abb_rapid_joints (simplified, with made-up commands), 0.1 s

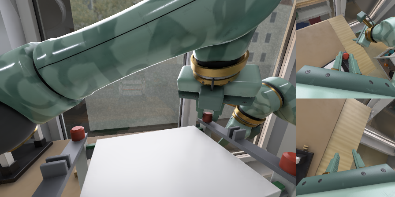R joints 103 69 -56 116 -140 124 144, 540 -350 130, 42 0 -91, 54 -81 25, 40. L joints 137 -13 -66 76 121 -111 90, 459 -199 279, 44 -38 -81, -65 -76 0, 20. Torso joints 152. Base. Head -10 15. Camera 248 -16 381, 95 -17 -26, -18 -98 0
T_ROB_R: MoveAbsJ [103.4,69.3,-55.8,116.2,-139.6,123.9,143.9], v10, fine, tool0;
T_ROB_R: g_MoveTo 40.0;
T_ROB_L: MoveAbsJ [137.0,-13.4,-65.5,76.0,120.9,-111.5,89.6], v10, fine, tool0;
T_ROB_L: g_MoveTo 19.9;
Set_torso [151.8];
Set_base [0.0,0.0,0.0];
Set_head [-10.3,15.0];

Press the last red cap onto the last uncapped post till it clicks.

T_ROB_R: MoveAbsJ [103.4,69.2,-55.8,115.9,-139.6,123.9,143.7], v20, fine, tool0;
T_ROB_L: MoveAbsJ [135.9,-13.9,-66.4,75.8,120.3,-111.0,89.2], v80, fine, tool0;
T_ROB_L: g_MoveTo 0.0;
Set_torso [150.9];
Set_base [0.1,0.0,0.0];
Set_head [-10.5,15.0];
